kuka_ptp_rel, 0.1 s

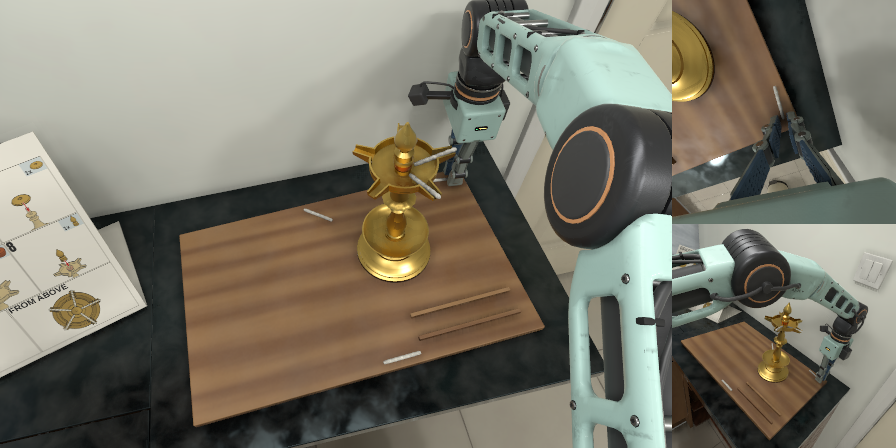R joints 17 64 12 51 -12 66 86, 689 -133 36, 1 0 -100, 100 -4 1, 14. Torso joints 337. Base. Camera 206 119 657, 55 -4 -83, -14 -99 -5

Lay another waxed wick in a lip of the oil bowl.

PTP_REL {A1 0.02, A2 0.40, A3 -0.02, A4 -0.52, A5 0.00, A6 0.15, A7 -0.13}
